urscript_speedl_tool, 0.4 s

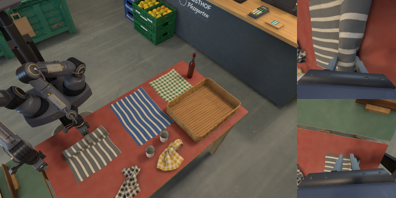R -566 1044 330, 0 100 0, -80 0 60, 22. L -404 1185 552, 28 89 -35, -55 45 70, 51. Base. Camera 1216, -1 80 59, 100 1 0

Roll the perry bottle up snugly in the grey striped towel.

speedl(in_tool([-0.001, -0.001, 0.000, 0.00, 0.00, 0.00]), a=5) # right
rq_move(204) # right
speedl(in_tool([-0.001, -0.014, -0.008, -0.29, 0.00, 0.02]), a=5) # left
rq_move(161) # left
set_base([0.000, 0.000, 0.000])
